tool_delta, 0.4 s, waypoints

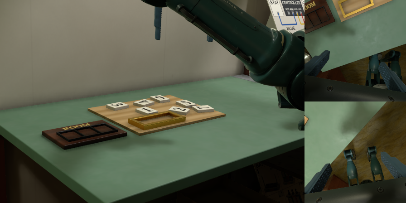R 466 105 1119, 0 100 0, 100 0 8, 110. L 79 115 994, 0 100 0, 100 0 8, 110. Base. Camera 385, 1 27 96, 100 -5 0

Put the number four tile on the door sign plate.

R499500500500500500500 L499500500500500500500 B563521446
